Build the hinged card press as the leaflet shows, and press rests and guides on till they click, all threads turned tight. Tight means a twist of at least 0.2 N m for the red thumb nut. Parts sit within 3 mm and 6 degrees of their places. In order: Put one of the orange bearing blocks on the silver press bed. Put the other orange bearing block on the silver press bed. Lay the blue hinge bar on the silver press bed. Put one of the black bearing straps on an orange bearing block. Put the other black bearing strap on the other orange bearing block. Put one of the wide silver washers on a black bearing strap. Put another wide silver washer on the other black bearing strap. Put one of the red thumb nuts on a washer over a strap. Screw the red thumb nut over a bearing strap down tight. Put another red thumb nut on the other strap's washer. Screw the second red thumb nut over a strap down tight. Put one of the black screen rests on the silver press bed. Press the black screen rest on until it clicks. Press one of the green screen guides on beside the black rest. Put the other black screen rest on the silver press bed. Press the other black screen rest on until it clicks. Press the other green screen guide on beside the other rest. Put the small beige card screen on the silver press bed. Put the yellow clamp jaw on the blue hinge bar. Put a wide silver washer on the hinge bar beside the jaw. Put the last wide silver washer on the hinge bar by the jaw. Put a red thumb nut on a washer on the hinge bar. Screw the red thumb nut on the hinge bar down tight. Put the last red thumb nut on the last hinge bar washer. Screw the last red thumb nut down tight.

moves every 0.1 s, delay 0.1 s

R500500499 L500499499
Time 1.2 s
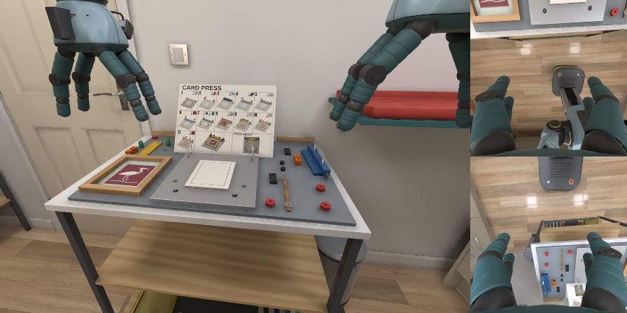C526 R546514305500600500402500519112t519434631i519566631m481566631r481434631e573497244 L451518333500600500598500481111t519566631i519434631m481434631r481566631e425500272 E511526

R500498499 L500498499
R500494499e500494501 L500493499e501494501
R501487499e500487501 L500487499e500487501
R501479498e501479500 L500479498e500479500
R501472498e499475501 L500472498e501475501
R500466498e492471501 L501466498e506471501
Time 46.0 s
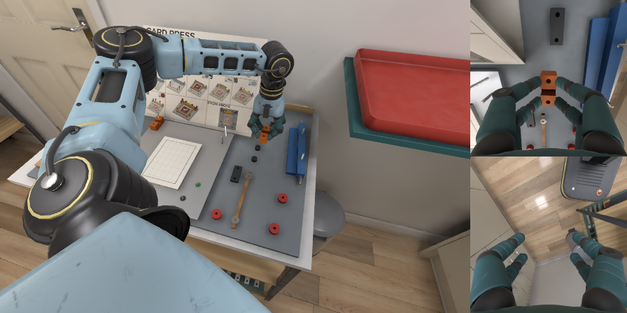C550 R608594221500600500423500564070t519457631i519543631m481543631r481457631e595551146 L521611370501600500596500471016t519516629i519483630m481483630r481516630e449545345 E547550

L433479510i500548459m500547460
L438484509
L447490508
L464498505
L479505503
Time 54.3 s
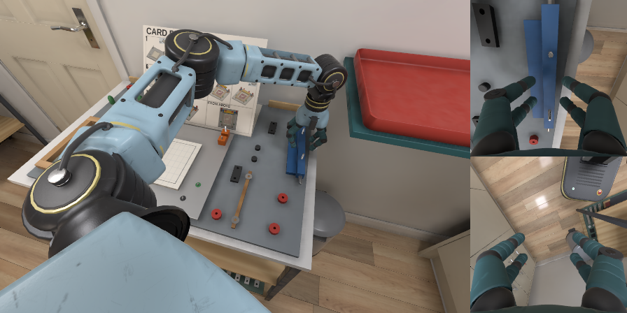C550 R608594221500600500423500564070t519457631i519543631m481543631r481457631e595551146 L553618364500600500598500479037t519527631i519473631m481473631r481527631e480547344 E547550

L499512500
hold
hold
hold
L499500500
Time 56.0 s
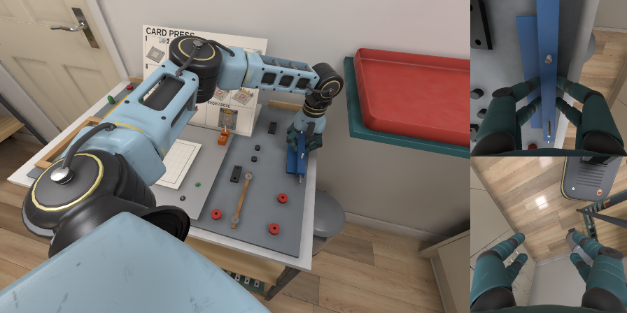C550 R608594221500600500423500564070t519457631i519543631m481543631r481457631e595551146 L552621365500600500598500479014t519515629i519485630m481485630r481516629e481549344 E547550

L487448496500495500500
L477442494500490500500
L461447490500484500500
L447459488500478500500e445482502
L436474485500473500500
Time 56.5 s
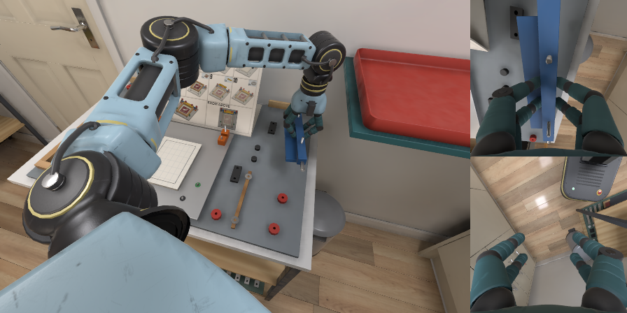C550 R608594221500600500423500564070t519457631i519543631m481543631r481457631e595551146 L545603363500600500599500490014t518515629i519485630m481485630r481516629e472542345 E547550

L430487484499471500500
L427495484499469501500
L426498486499469501500
L425499491499468501500
L426499498499467501500
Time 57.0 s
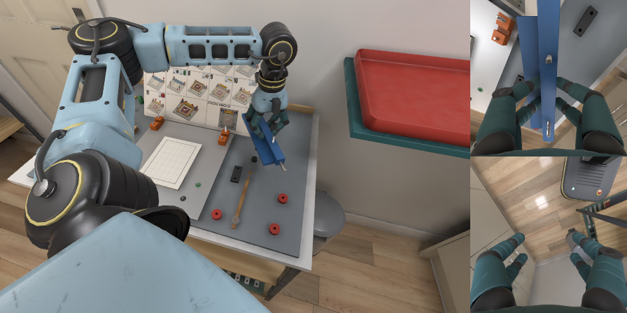C550 R608594221500600500423500564070t519457631i519543631m481543631r481457631e595551146 L515599357501600501594499533014t518515629i519485630m481485630r481516629e439543341 E547550

L427499507499466501500
L428499516499466501500
L431499526499466501500
L434499533499467501500
L437499539500468501500
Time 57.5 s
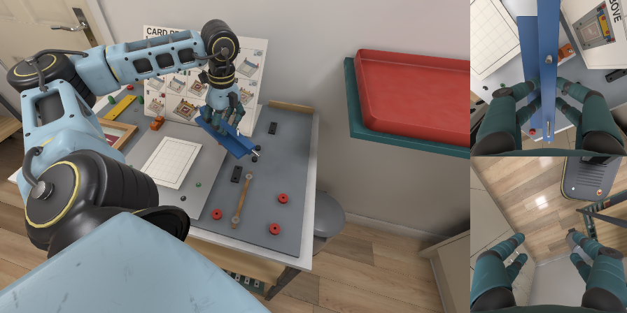C550 R608594221500600500423500564070t519457631i519543631m481543631r481457631e596551146 L491599363501600500573499568014t518515629i519485630m481485630r481516629e422551332 E547550

L439500542500468501500e483513483
L440506543500469501500
L444513541500471501500
L455523533500477501500
L468530524501483501500
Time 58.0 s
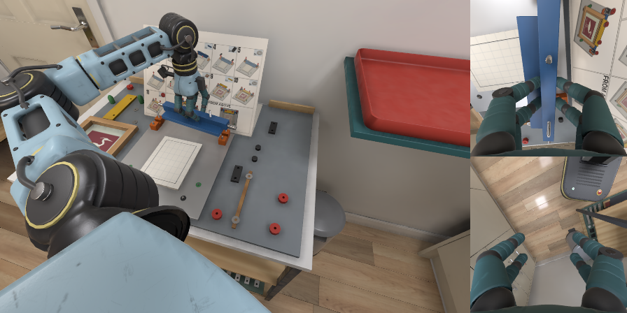C550 R608594221500600500423500564070t519457631i519543631m481543631r481457631e596551146 L468601379501600499540500592014t518515629i519485630m481485630r481516629e414555325 E547550

L481529513501490501500
L490524506
L496515501
L498509499
L499505499
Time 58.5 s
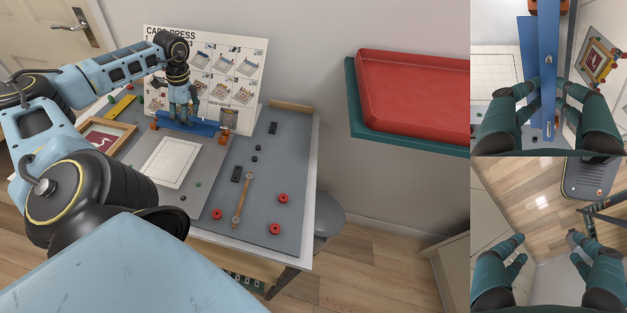C550 R608594221500600500423500564070t519457631i519543631m481543631r481457631e596551146 L461611384500600500529500596014t518515629i519485630m481485630r481515629e413556324 E547550

hold
L500501499
hold
hold
Lt500467479i500547456m500547457
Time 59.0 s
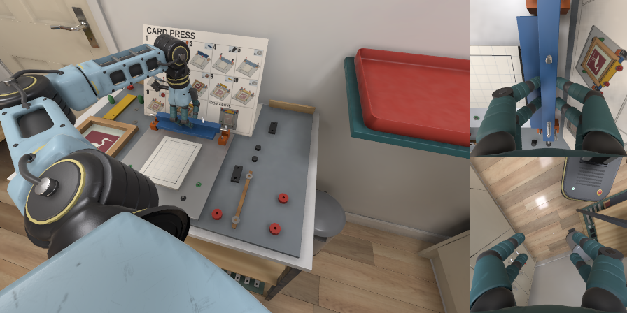C550 R608594221500600500423500564070t519457631i519543631m481543631r481457631e596551146 L461613384500600500529500596014t519515629i519485630m481485630r481516629e413556324 E547550

L500497498
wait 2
L500499498499500500500
L499501497498500500500
L499503497497500500500
L499504497497500500500
L500504498
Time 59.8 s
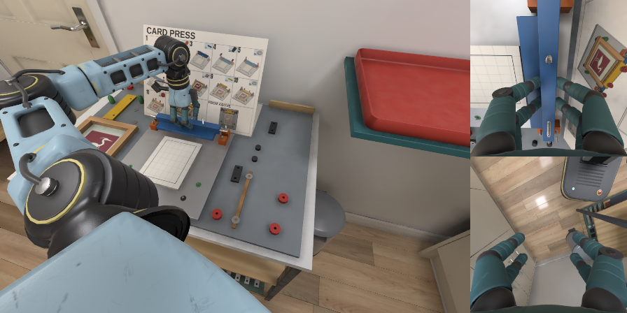C550 R608594221500600500423500564070t519457631i519543631m481543631r481457631e596551146 L461614384500600497529502596014t519515629i519485630m481485630r481516629e414556325 E547550

L500504498
L500506498
L500507498
L500508498
L500507499
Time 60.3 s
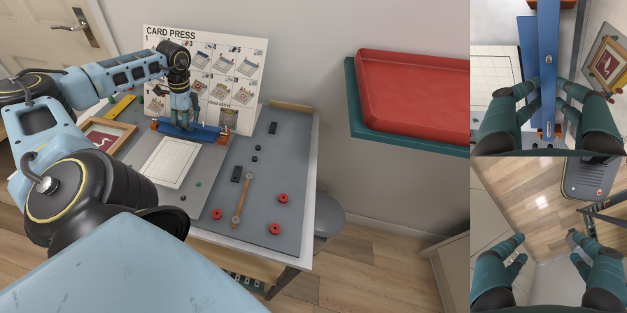C550 R608594221500600500423500564070t519457631i519543631m481543631r481457631e596551146 L461617383500600496529503596014t519515629i519485630m481485630r481516629e414556325 E547550

L500505499
hold
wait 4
L499498499t500482492i500530483m500529483r500471484
L499495499t500501500i500501500m500501500r500501500
L499491499t500502500i500498500m500498500r500502500
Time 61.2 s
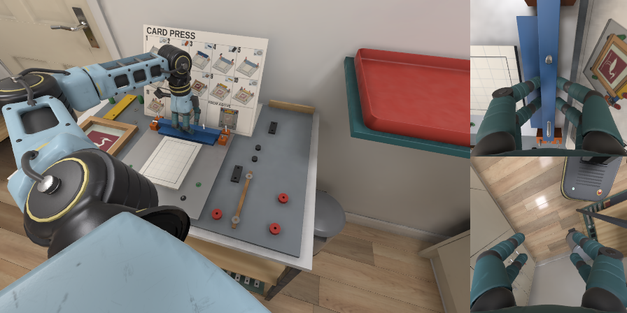C550 R608594221500600500423500564070t519457631i519543631m481543631r481457631e596551146 L461619384500600497529503596015t519516629i519484630m481484630r481516629e414556325 E547550

L500486499500501500500t500503500i500496500m500496500r500504500
L506475498500506500500t500510500i500489500m500488500r500510500
L514466497500514500500t500526501i500475500m500475500r500524501
L531464495500530499500t500521501i500479500m500479500r500520501
L547469493501546499500i500486500m500486500
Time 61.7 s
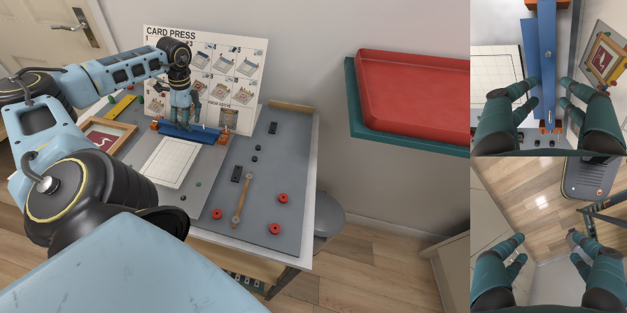C550 R608594221500600500423500564070t519457631i519543631m481543631r481457631e596551146 L463613384500600497534503594040t519529630i519472631m481472631r481528630e415555326 E547550

L561479491501559498500t500503500m500495500
L567489489501566498500
Re500499500 L570495488500569498500e539481527
L571498489500570498500
L571498489501571498500
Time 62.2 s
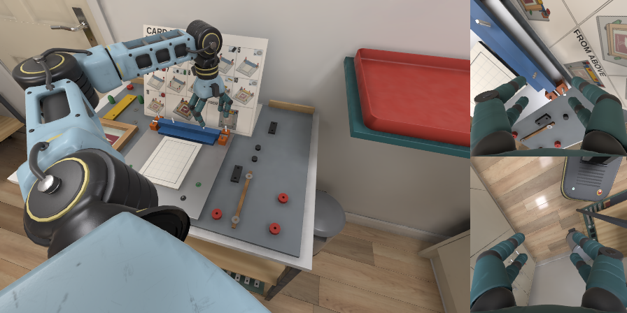C550 R608594221500600500423500564070t519457631i519543631m481543631r481457631e596551146 L488605380499600497593502537066t519542631i519459631m481459631r481541631e428549337 E547550

L571499490501571498500
L571500489501571498500
L570500490500570498500e557486516
L568500493500570498500
L565499497500570498500
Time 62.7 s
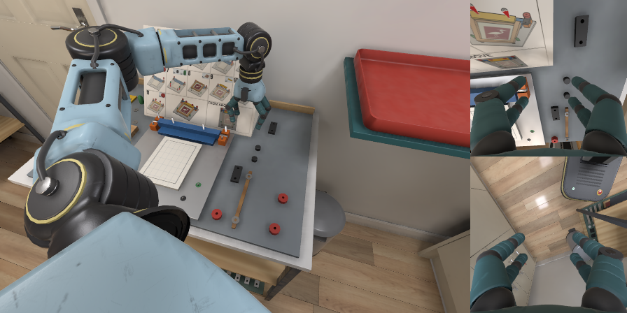C550 R608594221500600500423500564070t519457631i519543631m481543631r481457631e596551146 L513605377499600498588500453066t519542631i519459631m481459631r481541631e445544343 E547550

L559499506501571498500
L550501516501570498500
L536510530501567498500
L522520540501560499500
L511531536501544499500
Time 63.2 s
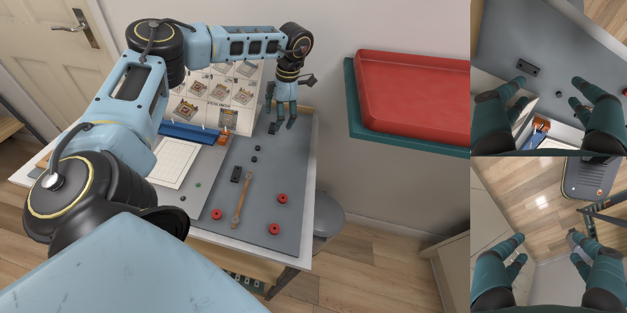C550 R608594221500600500423500564070t519457631i519543631m481543631r481457631e595551146 L535606380499600499512499401066t519542631i519459631m481459631r481541631e467543346 E547550

L503537525501527499500
L500534513501513499500
L498526506
L498517503
L498511501
